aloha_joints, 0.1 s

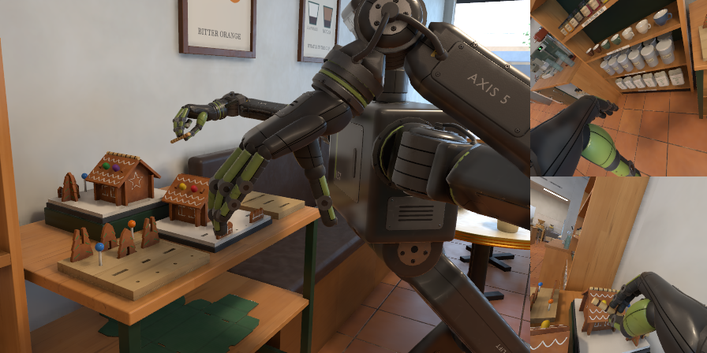R joints 117 97 -108 73 -27 61 127, 439 -539 1048, 41 52 -75, 80 20 57, 6, tips 15 34 125, 23 55 126, 6 56 126, -10 41 59, -22 41 53. L joints 99 101 -57 128 98 -91 28, 305 398 1085, 0 0 -100, -100 0 0, 96, tips 15 12 123, 21 -106 124, 4 -106 125, -13 -107 122, -28 -104 102. Torso joints 351. Base. Camera 382 860 1236, -14 -97 -22, -99 13 2
[1.732, 1.769, -0.994, 2.228, 1.705, -1.595, 0.487, 1.00, 0.015, 0.012, 0.123, 0.021, -0.106, 0.124, 0.004, -0.106, 0.125, -0.013, -0.107, 0.122, -0.028, -0.104, 0.102, 2.048, 1.689, -1.891, 1.267, -0.469, 1.069, 2.224, 0.07, 0.015, 0.034, 0.125, 0.023, 0.055, 0.126, 0.006, 0.056, 0.126, -0.010, 0.041, 0.059, -0.022, 0.041, 0.053, 0.351, 0.000, 0.000, 0.000]

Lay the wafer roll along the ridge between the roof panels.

[1.733, 1.768, -0.992, 2.226, 1.706, -1.598, 0.487, 1.00, 0.015, 0.012, 0.123, 0.021, -0.106, 0.124, 0.004, -0.106, 0.125, -0.013, -0.107, 0.122, -0.028, -0.104, 0.102, 2.054, 1.697, -1.823, 1.472, -0.699, 1.159, 2.238, 0.00, 0.016, 0.042, 0.123, 0.023, 0.052, 0.125, 0.006, 0.052, 0.124, -0.010, 0.041, 0.060, -0.021, 0.041, 0.054, 0.350, 0.000, 0.000, 0.000]
